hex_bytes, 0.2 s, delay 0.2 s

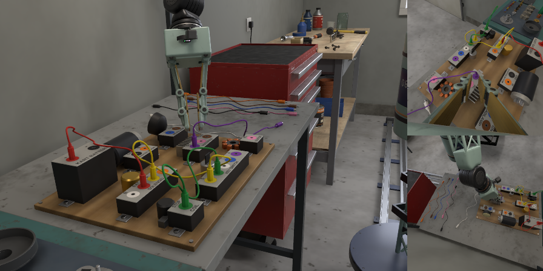R -39 296 918, 5 84 -54, -100 2 -6, 22. Base. Camera 397, -2 34 94, 100 5 0

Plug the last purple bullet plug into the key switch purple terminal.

74F6EF75C847646942E0A800800800
